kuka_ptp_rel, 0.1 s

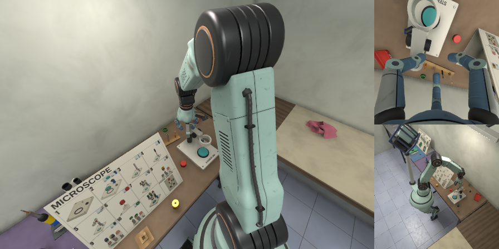R joints 26 17 112 2 46 -107, 378 -194 998, -3 -1 -100, 19 98 -1, 52, tips 0 -33 147, 30 17 146, -30 17 147. Torso joints 290. Base. Camera 29 153 1543, 50 -49 -72, -70 -71 0

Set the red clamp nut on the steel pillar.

PTP_REL {A1 -0.71, A2 -0.86, A3 2.29, A4 0.45, A5 -1.71, A6 -3.52}
